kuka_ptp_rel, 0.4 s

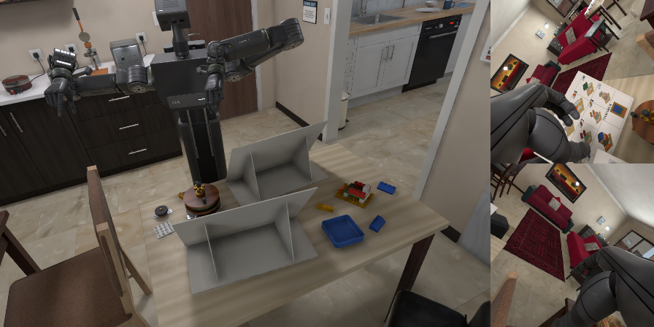R joints 140 95 -103 128 78 -75 35, 433 -371 451, 34 0 -94, 94 0 34, 55, tips 13 -7 104, 13 85 105, 5 36 62, -8 33 55, -18 33 50. L joints 136 51 -108 139 73 -70 72, 426 119 397, 24 8 -97, -93 32 -20, 30, tips 13 -18 104, 20 -61 105, 5 -60 105, -8 -34 55, -18 -33 50. Torso joints 726. Base. Camera 1388 159 817, -82 4 -57, 11 99 -8

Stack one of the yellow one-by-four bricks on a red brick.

R: PTP_REL {A1 0.02, A2 0.14, A3 0.03, A4 0.06, A5 0.02, A6 -0.02, A7 -0.08}
R: GRIP(55.2)
L: PTP_REL {A1 -11.48, A2 -13.05, A3 -5.06, A4 0.09, A5 -16.20, A6 0.10, A7 10.53}
L: GRIP(30.0)
